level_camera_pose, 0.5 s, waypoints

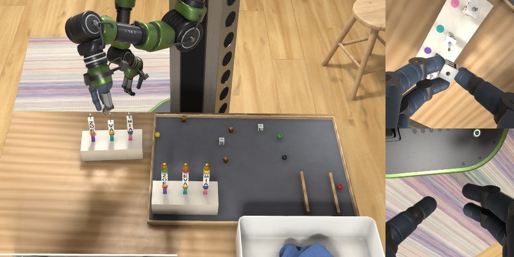R -208 1596 1721, 0 100 0, -62 0 -78, 27, tips 0 -23 145, 12 22 147, -12 22 147. L -223 1090 1101, 0 100 0, 51 1 -86, 6, tips 0 13 145, 12 -13 147, -12 -7 146. Base. Camera 2102, 2 73 68, 100 -2 0
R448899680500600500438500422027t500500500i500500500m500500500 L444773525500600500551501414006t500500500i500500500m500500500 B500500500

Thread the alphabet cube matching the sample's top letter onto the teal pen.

R448899680499600500438500422027 L446774526501600501552501415000t500495499i500508497
